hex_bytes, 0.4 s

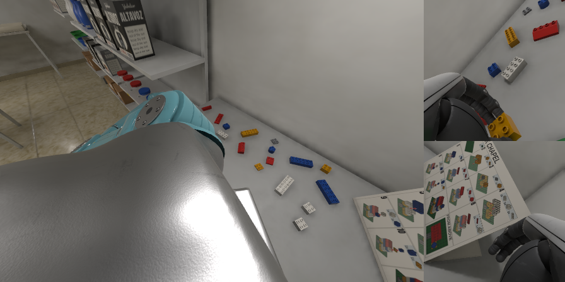R 449 345 -289, 0 100 0, 88 0 48, 51, tips 15 14 124, 21 80 125, 4 79 125. L -106 503 524, 0 100 0, -83 0 -56, 26, tips 15 -27 124, 23 -67 125, 7 -67 125. Base. Head 78 49. Camera 583, 0 75 66, 100 0 0

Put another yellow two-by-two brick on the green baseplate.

80080080080080080077A8008008008008008008008008007E0BD78BD7EB807AFCE4A80080080080080A7F4800800800800800800800800
